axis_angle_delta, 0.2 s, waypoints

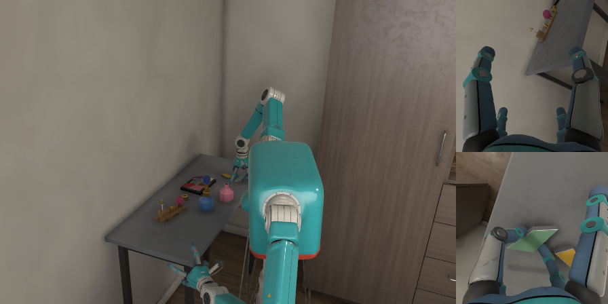R 160 -625 19, 0 0 -100, 81 -59 0, 27, tips 0 -18 123, 92 0 112, 0 22 123, -90 0 114. L 345 167 74, 53 -84 -7, -82 -50 -28, 126, tips 0 73 123, 73 0 123, 0 -73 123, -73 0 123. Base. Camera 172 1425 1098, 3 -91 -41, -100 -4 2

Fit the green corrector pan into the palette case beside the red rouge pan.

right position: 1.2 0.3 1.4; gripper: 1.2; thumb: 0.0 0.5 -0.2; index: -0.5 0.0 0.4; middle: 0.0 -0.7 -0.2; ring: -0.1 0.0 0.0
left position: 0.0 0.0 0.0
